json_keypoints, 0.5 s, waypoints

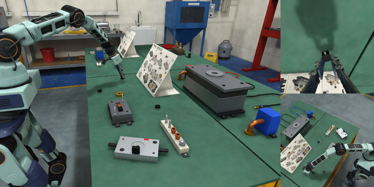R 576 519 58, 38 15 -91, -35 94 1, 22. Base. Camera 361 -832 552, 23 87 -43, 97 -25 0
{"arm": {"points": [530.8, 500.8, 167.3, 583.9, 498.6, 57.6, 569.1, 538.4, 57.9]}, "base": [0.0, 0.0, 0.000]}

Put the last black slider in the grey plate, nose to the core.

{"arm": {"points": [463.7, 316.1, 198.4, 501.8, 348.3, 88.8, 486.2, 360.7, 88.8]}, "base": [0.0, -0.1, 0.000]}
